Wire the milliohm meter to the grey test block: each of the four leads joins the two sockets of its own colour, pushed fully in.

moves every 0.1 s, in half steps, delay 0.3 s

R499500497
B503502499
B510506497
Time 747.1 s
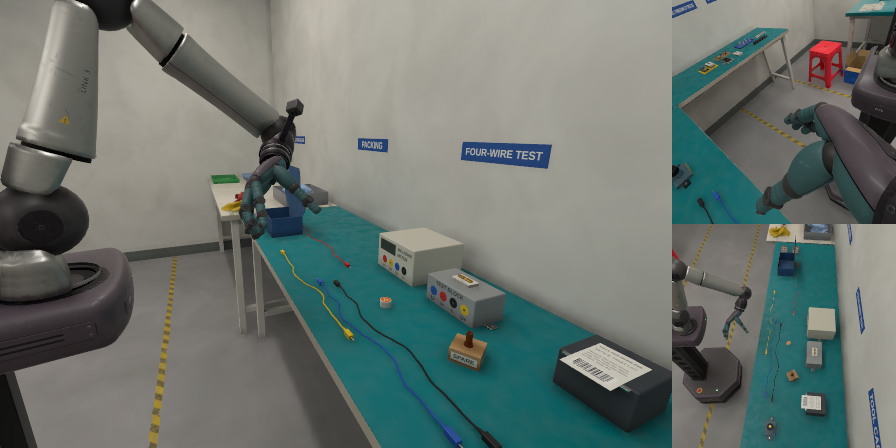C516 R481535386557567452431506428096t515488623i521606624m504606625r487607622l472604602e412451390

B520513494
R501500503 B530519491
B539524488
B546528485
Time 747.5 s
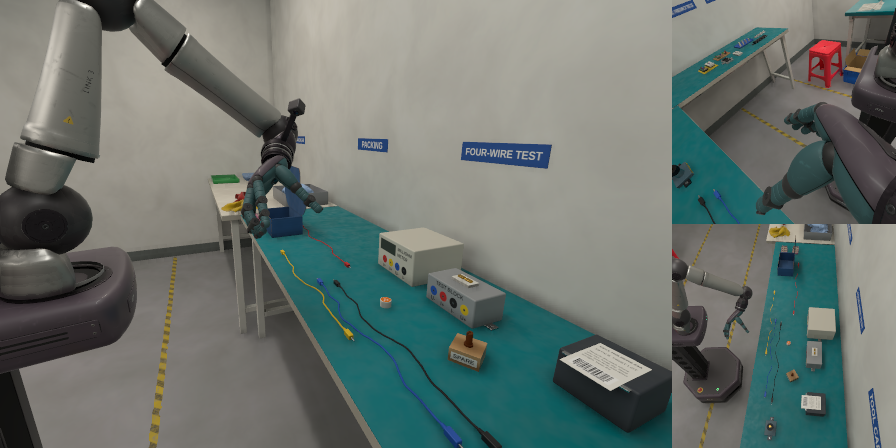C516 R482535388557567452431507428096t515488623i521606624m504606625r487607622l472604602e413451392

B551532484
B554533483
B555534483
B554533483
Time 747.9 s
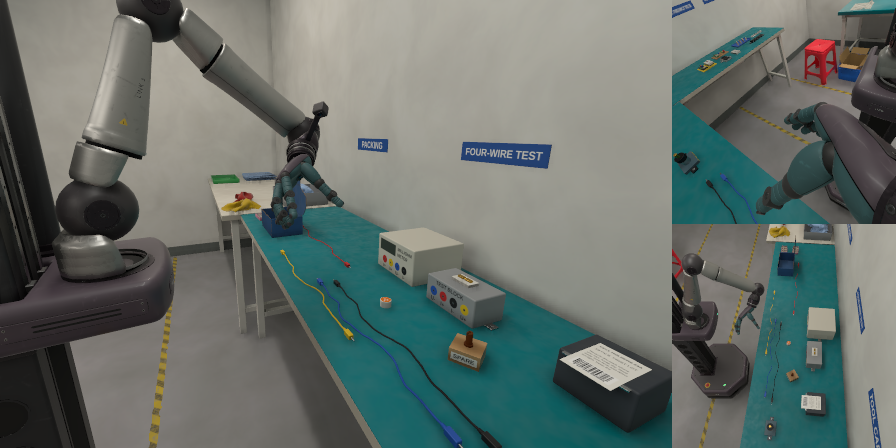C516 R493535402555567449428506431096t515488623i521606624m504606625r487607622l472604602e423451407

B551532484
B547529485
B540525487
B533520490
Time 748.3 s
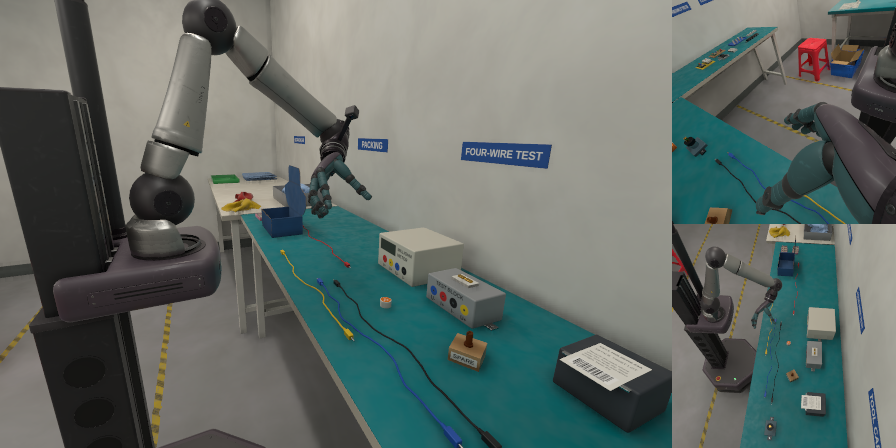C516 R508535422552567446424506435096t515488623i521606624m504606625r487607622l472604602e438451429

B524515493
B514509496
hold
hold
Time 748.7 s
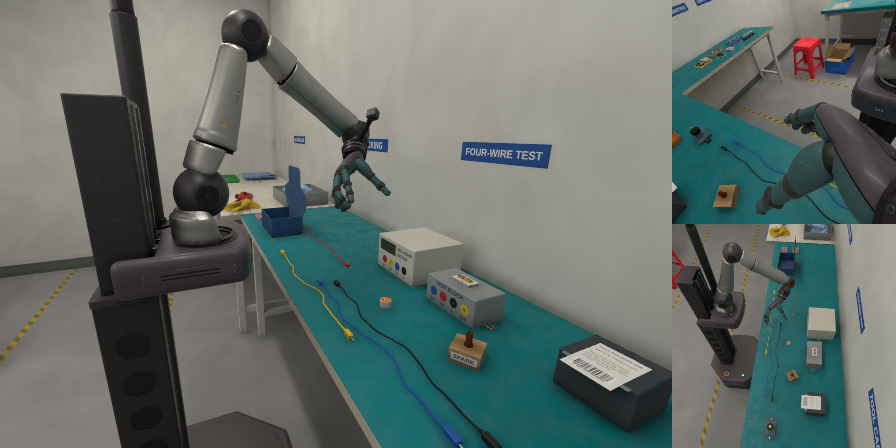C516 R520535434550567445422506438096t515488623i521606624m504606625r487607622l472604602e451451446

hold
hold
hold
hold
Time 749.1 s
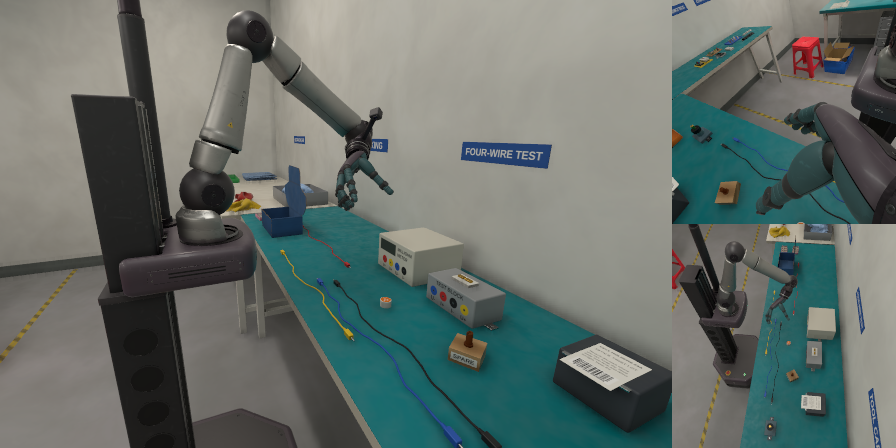C516 R521534435550567444422506438096t515488623i521606624m504606625r487607622l472604602e453451449

hold
hold
Rm500497500
Ri498500500m500480498r500487501l500497502
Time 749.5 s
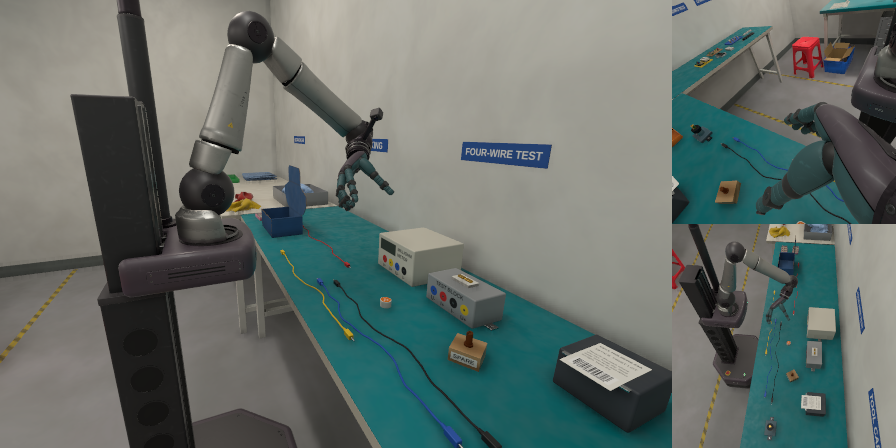C516 R521535436549567444422506438096t515488623i521606624m504606625r487607622l472604602e453451449

Ri496500500m501453483r500460494l502476507
Ri495500500m502443459r502439468l506444494
Ri496500500m502459454r503448451l507438465
Rm501483466r502474452l505460454
Rm501497485r501494472l502489463
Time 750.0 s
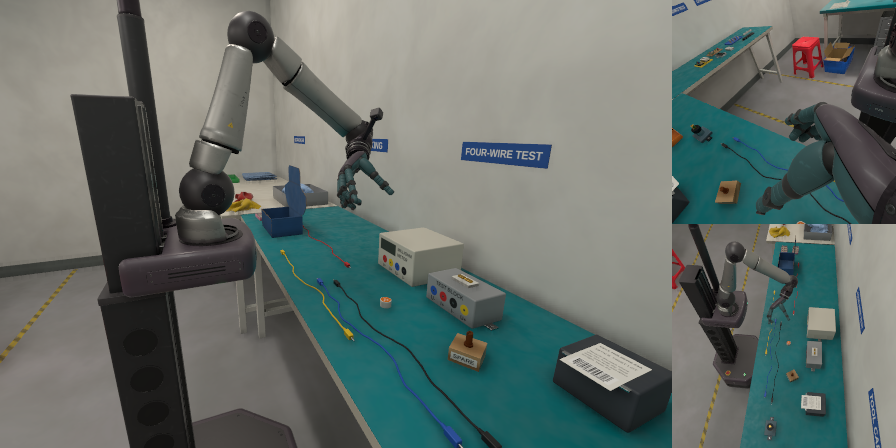C516 R521535436549567444422506438086t515488623i518605624m505572617r487580620l473590608e453451449

Rl500500487
Rr500500498l501500497
R499500497500498500500r500500499l501500498
R504504497498490499500l500501497
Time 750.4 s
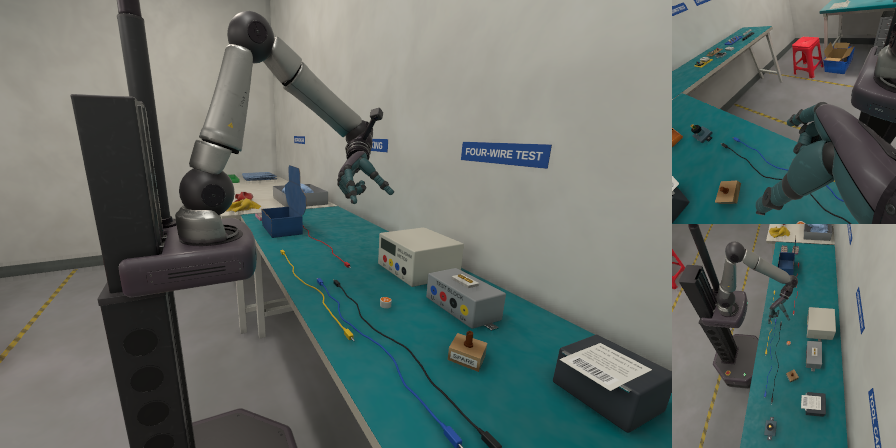C516 R521535436549567444422506438072t515488623i515605624m506544575r490540568l479538563e453451449

R511512501496476498500
R519520508495456497500e491494486
R526528519493438496500e488492480
R528536536492420498500e484492475
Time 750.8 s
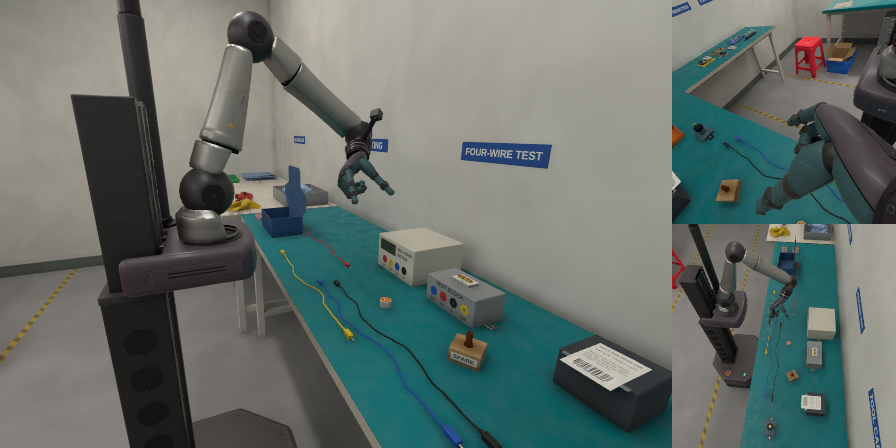C516 R522535436551566446424506435072t515488623i515605624m506544575r490540566l479539560e453451449

R523544558492404502500e479490475
R509552584492390507500e475490475
R488560607492382511500e471488473
R460566621491378516500e470490472
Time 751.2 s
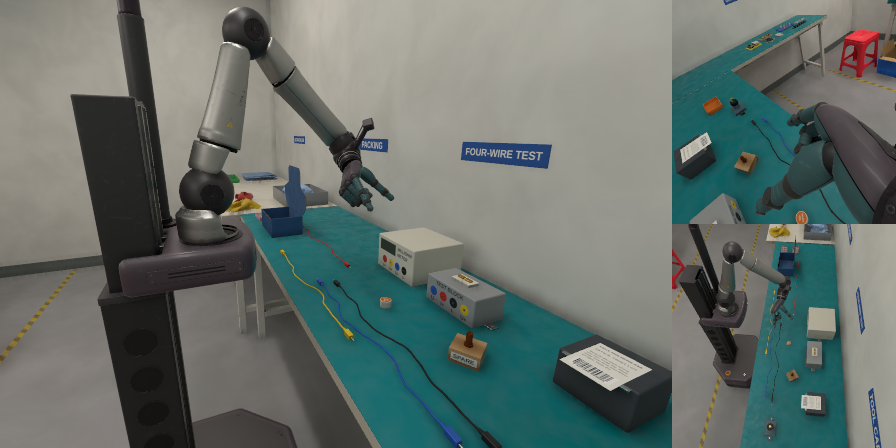C516 R527540441569564466453503412072t515488623i515605624m506544575r490540566l478539560e451450446

R429572623490380522500e469490474
R405572613490386527500e469490477
R393570592488398526500e473492479
R395560568489416524500e477494483
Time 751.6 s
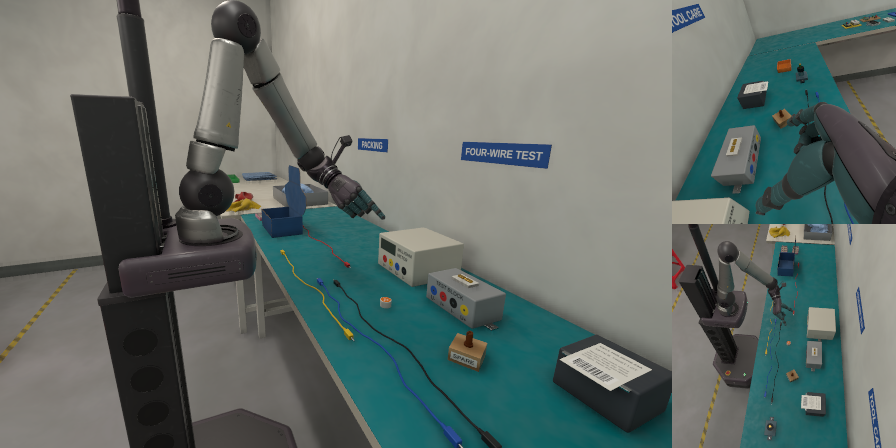C516 R525551461572568512519497402072t515488623i515605624m506544575r490540566l478539560e448448442

R410548545490436519500e482496488
R438530526493460512500e487496491
R467516510498478508500
hold
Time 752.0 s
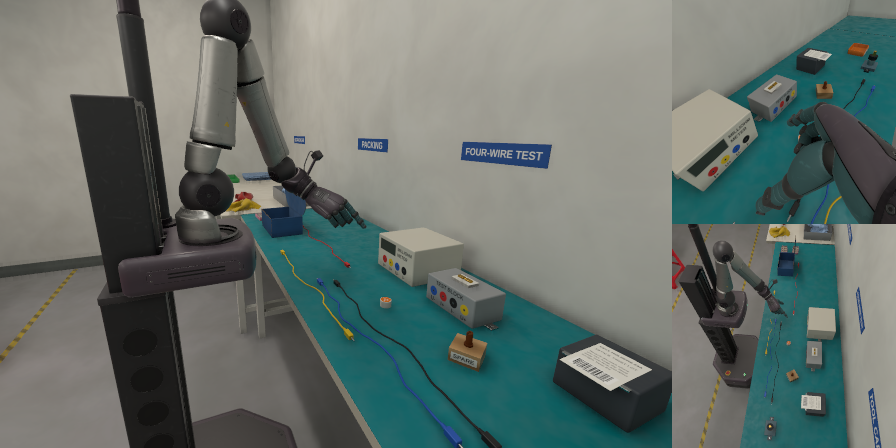C516 R507563477545579542570498428072t515488623i515605624m506544575r490540566l478539560e443447439

hold
R498500499500500500500
hold
hold
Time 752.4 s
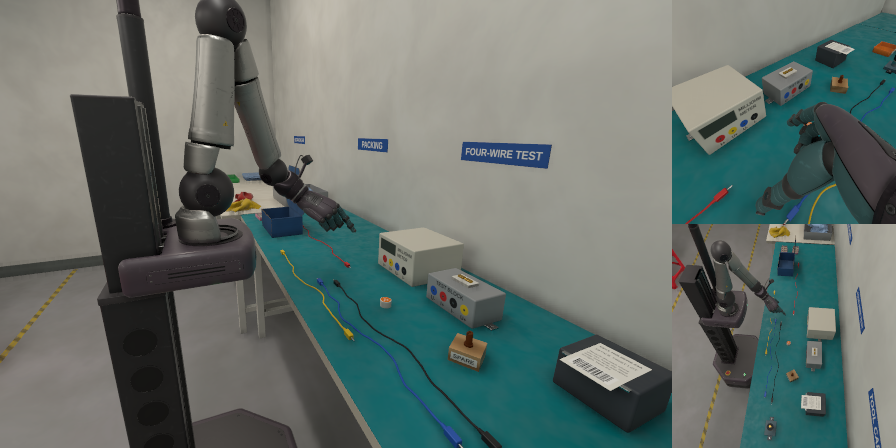C516 R501566480536581546579500438072t515488623i515605624m506544575r490540566l478539560e442447438

R505506491500490500500t500511501i500483501
R509514482500482500500
R512522473500474500500t500513501i500485501
R511526472499468502500t500512500i500487500
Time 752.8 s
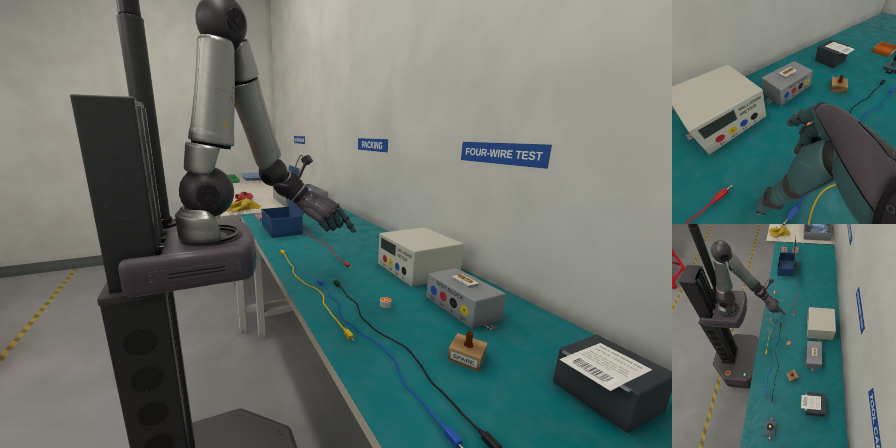C516 R501566480536581546579500438072t515488623i515605624m506544575r490540566l478539560e442447438

R511526472499464502500t500513500i500487500
R510528473497462501500t500513500i500488500
R509528475498460499500t500512500i500488500
R508528477500460500500t500511500i500490500
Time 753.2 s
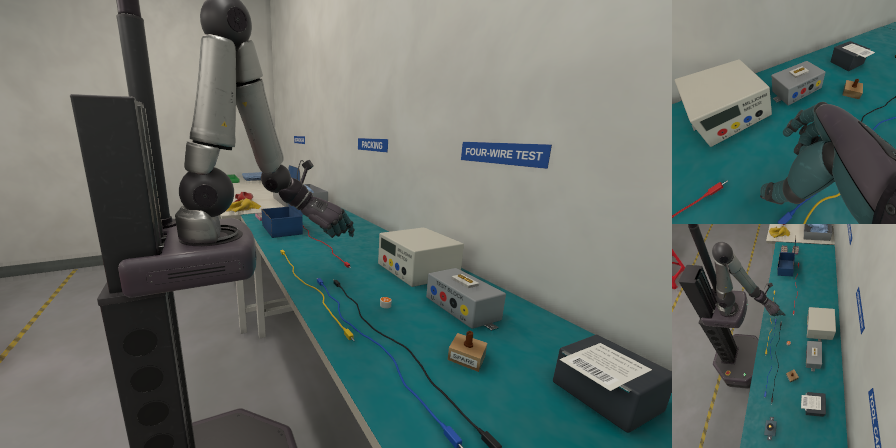C516 R503570476528582550587500452044t515504624i515583625m506544575r490540566l478539560e444447437

R506528480500458500500t500509500i500495500
R508530481500456500500t500509500i500497500
R507530483498456499500t501510498i501487497m500500499r500500499l501500499
R508532486498456499500t500503500i500499500m499500500r500500501l501500500
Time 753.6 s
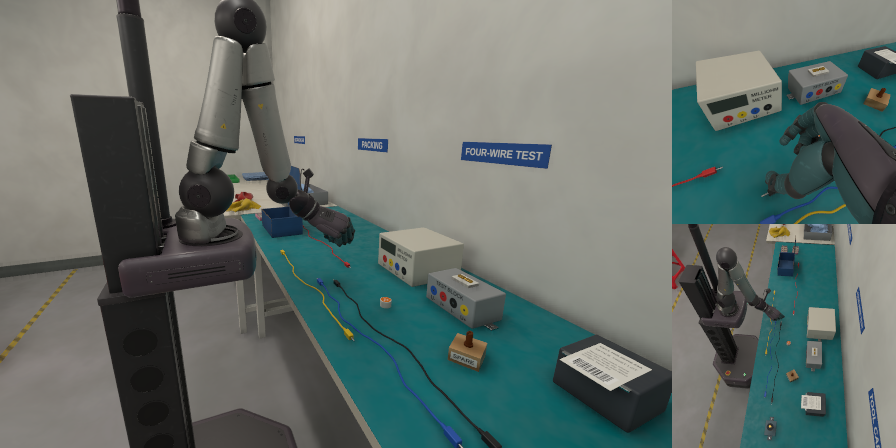C516 R504575472516582555596500473023t515519624i515569625m506544575r490540566l478539560e453449433

R505532487498456499500t500511497i501489497m500500499r500500499l501500499
R506534489500458500500t499499501i499506501m500500501r500500501l500500501
R505534491500460500500
R504534493498460499500
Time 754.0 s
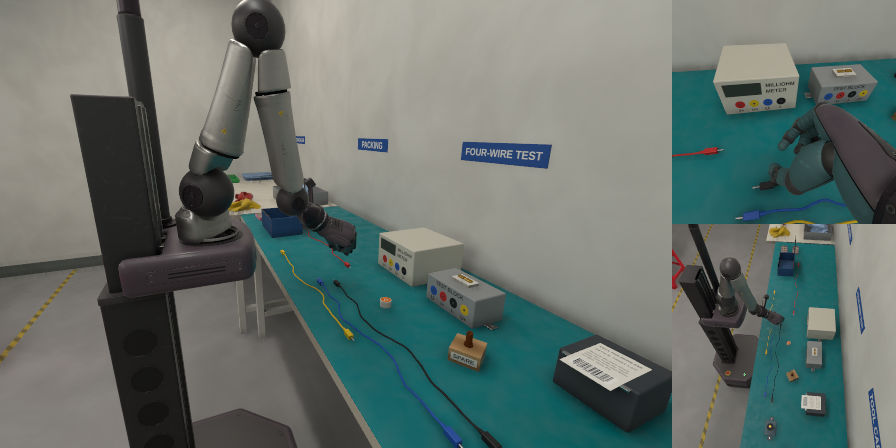C516 R505580470502583556600500498011t516527624i516562624m506544574r490540566l479539559e463453424

R503534495498462499500
R500536496498466499500m500500499
R500536500498470499500
R498534504498474499500
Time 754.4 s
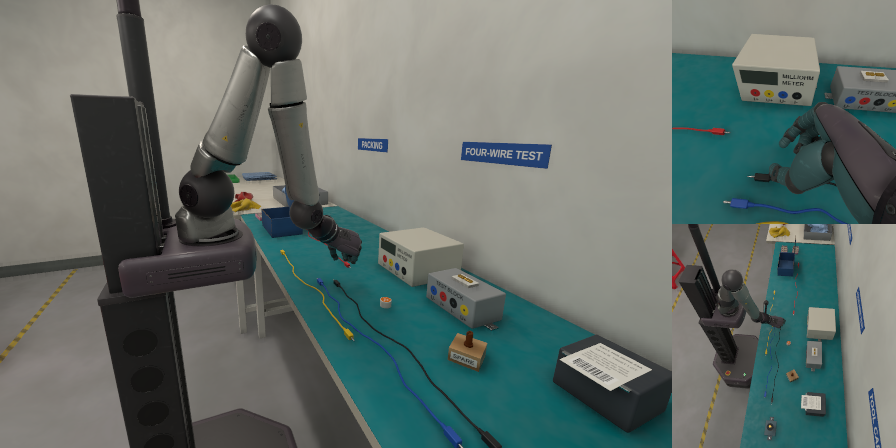C516 R506586469488583554598500522013t515527624i515566625m506544575r490540566l479539560e472460414

R497534505500482500500
R495532504500490500500
R496522503
R497512501
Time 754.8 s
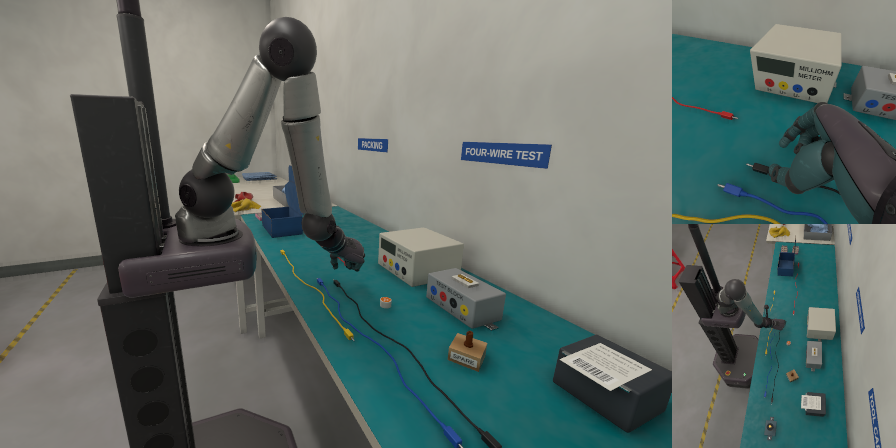C516 R505592469479584551592500538014t515527624i515567625m506544574r490540566l479539560e479466408

hold
hold
hold
hold
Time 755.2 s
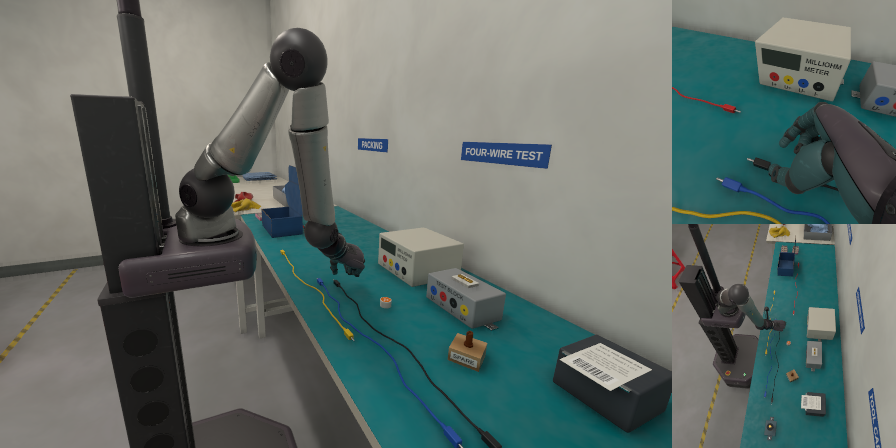C516 R505596469478584550591500541014t515527624i515567625m506544574r490540566l479539560e484470407

hold
R497498501
R496496500
hold
R498498499
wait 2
R497500501
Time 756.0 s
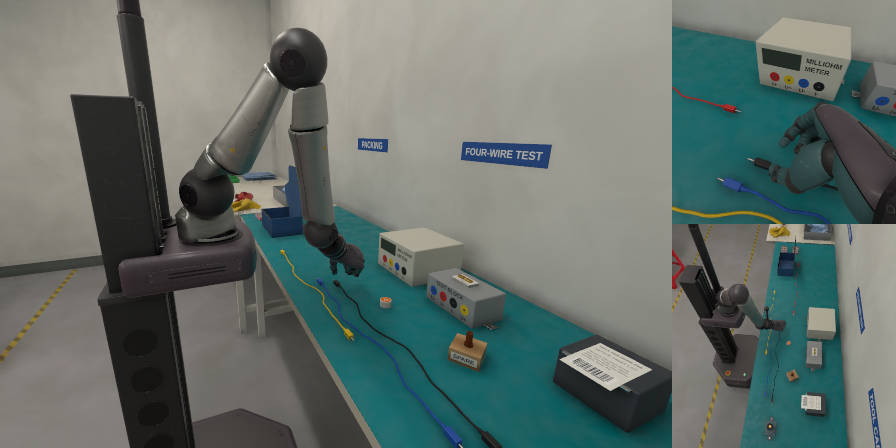C516 R505596469478584550591500541014t515527624i515567625m506544574r490540566l479539560e483470407

R495502504
R493504508
R493506510
R493508510500502500500
R493508510
R493508510
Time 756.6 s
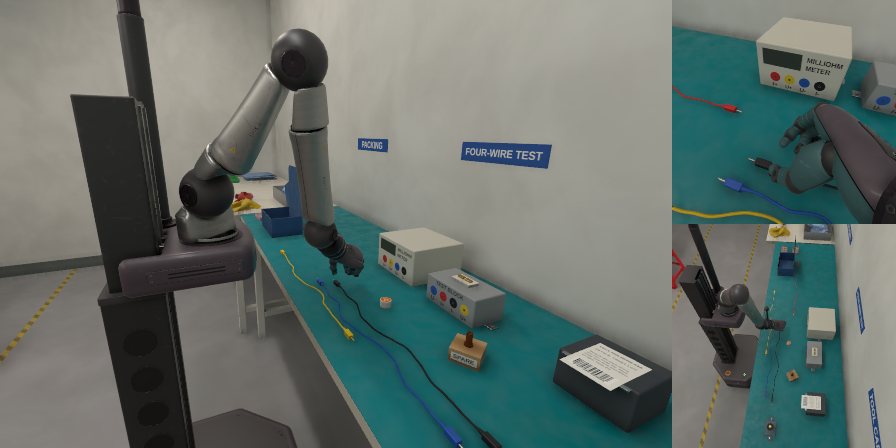C516 R505596470478584550591500541014t515527624i515567625m506544574r490540566l479539560e484471407

R493508510
R493508510500502500500
R493508508
R495508509
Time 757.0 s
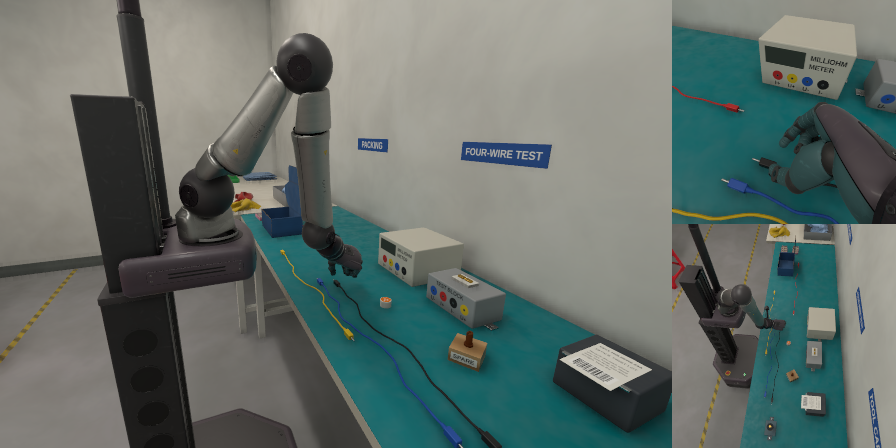C516 R504598472478584550592500540014t515527624i515567625m506544574r490540566l479539560e486472409

R495510509500502500500
R496510507
R494512506
R494512506
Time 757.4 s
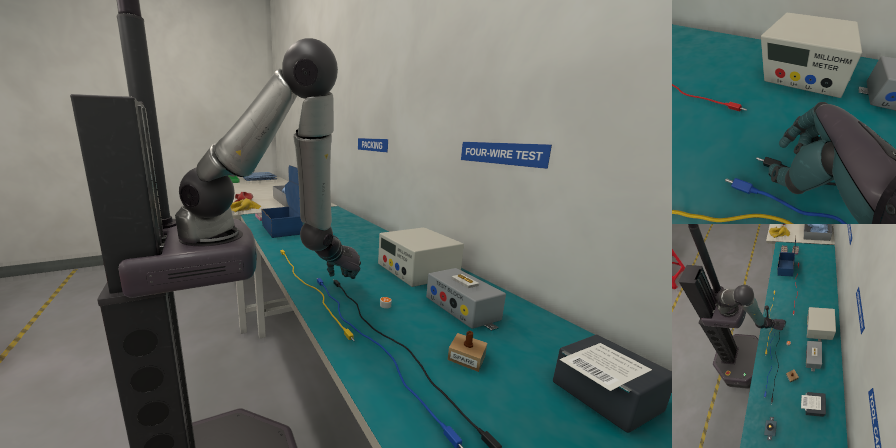C516 R503599473478584550592500539014t515527624i515567625m506544574r490540566l479539560e488474410

R495512504
R496512503
R497512501
R497512501
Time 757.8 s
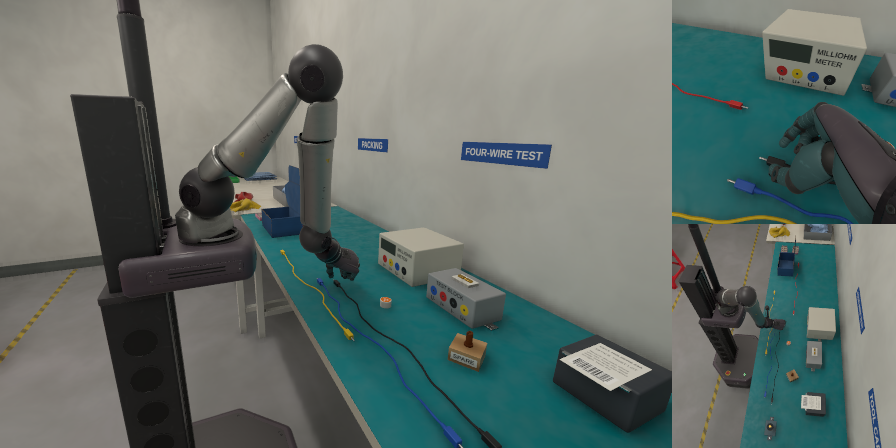C516 R502601475479584551592500539014t515527624i515567625m506544574r490540566l479539560e491476412

R497512501
R497512501
R498510499
R498510499
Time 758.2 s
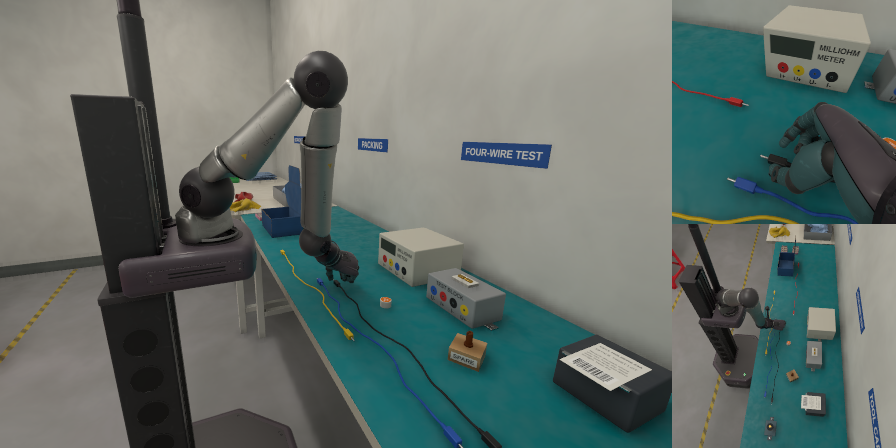C516 R502604475479584551592500539014t515527624i515567625m506544574r490540566l479539560e493478413

R498510499
R498510499
R500510500
R498510499
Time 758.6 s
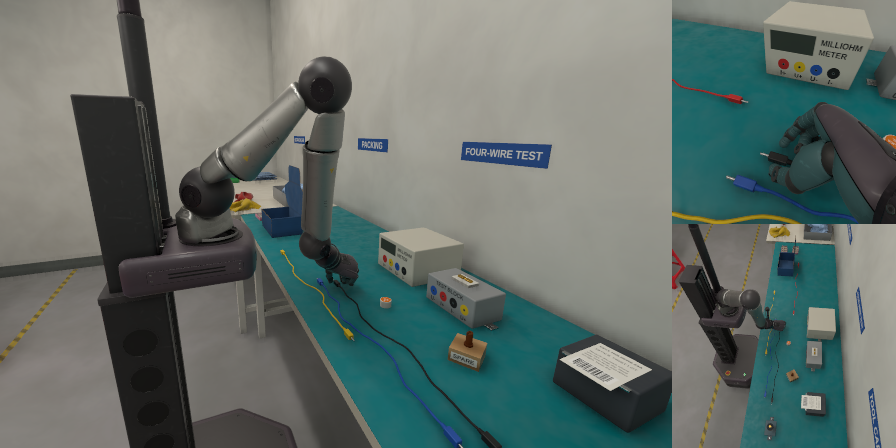C516 R502606475479584551592500539014t515527624i515567625m506544574r490540566l479539560e495480413

R498512499
R498512499
R498498499
R497498501
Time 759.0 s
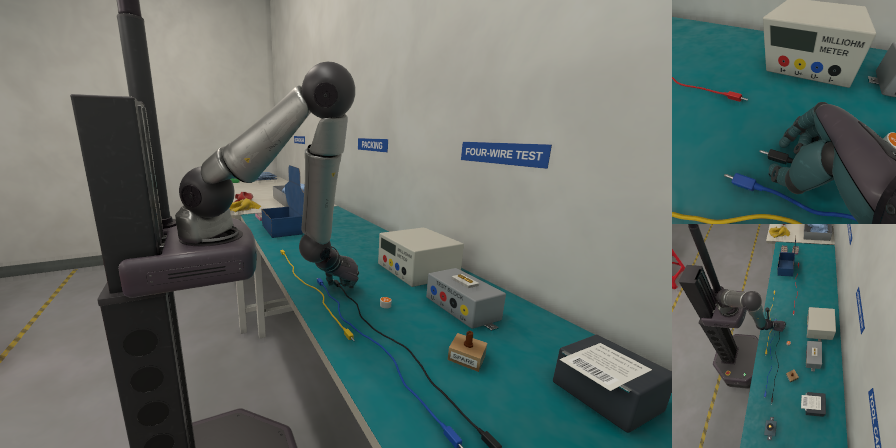C516 R502608475479584551592500539014t515527624i515567625m506544574r490540566l479539560e496482413

hold
hold
hold
hold
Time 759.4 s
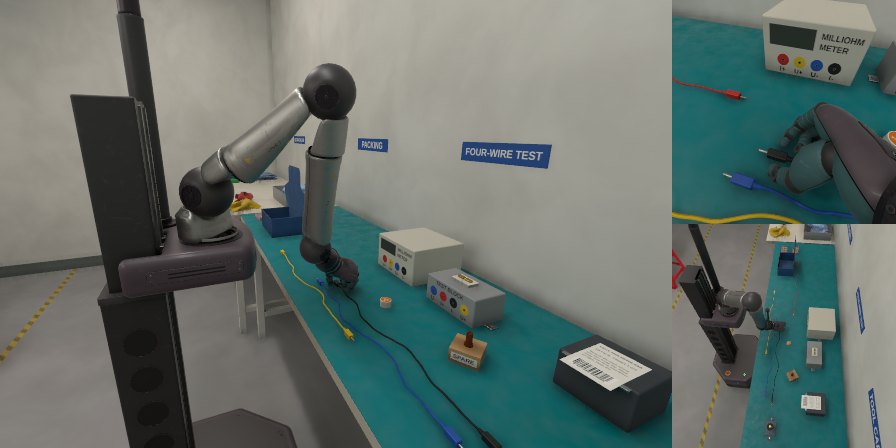C516 R502608475479584550592500539014t516526624i515567625m506544574r490540566l479539560e497483413

Rt500502500i500499500
R498498499t500504499l500500499
Rt501510498i501492499m500500498r500501498l500500498
Rt501516495i502486496m500500497r500500497l501500497
Rt502518494i503483494m500500497r500500497
Rt499494501i499504501m500500502r500500501l500500501
Rt500500501i500498500m500500502r500500501l500500501
